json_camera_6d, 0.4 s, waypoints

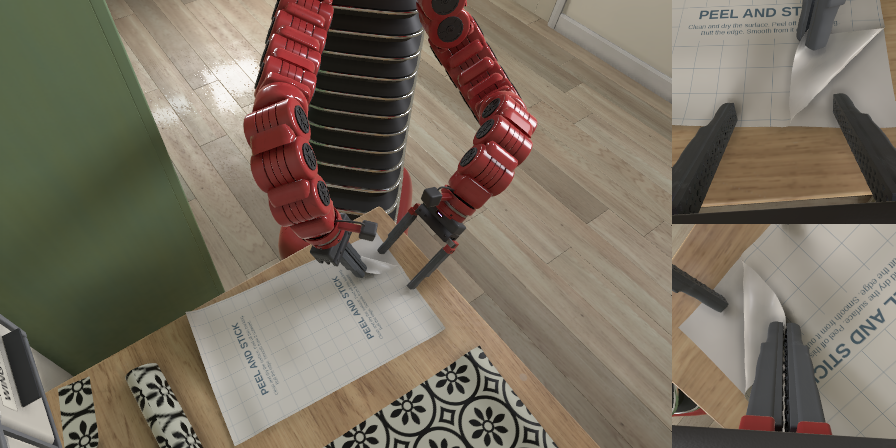R 43 84 882, 41 51 75, -36 85 -37, 2. L 118 78 896, -59 73 35, -55 -68 48, 80. Camera 1595, 0 -57 -82
{"right": {"position": [0.043, 0.084, 0.882], "rotation": [0.834, 0.120, -0.538, -0.364, 0.853, -0.375], "gripper": 0.002}, "left": {"position": [0.118, 0.078, 0.896], "rotation": [-0.586, -0.088, -0.805, -0.554, -0.681, 0.478], "gripper": 0.080}}

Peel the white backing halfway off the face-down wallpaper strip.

{"right": {"position": [0.023, 0.110, 0.856], "rotation": [0.837, 0.120, -0.534, -0.365, 0.850, -0.380], "gripper": 0.000}, "left": {"position": [0.119, 0.084, 0.907], "rotation": [-0.596, -0.068, -0.800, -0.554, -0.687, 0.471], "gripper": 0.080}}
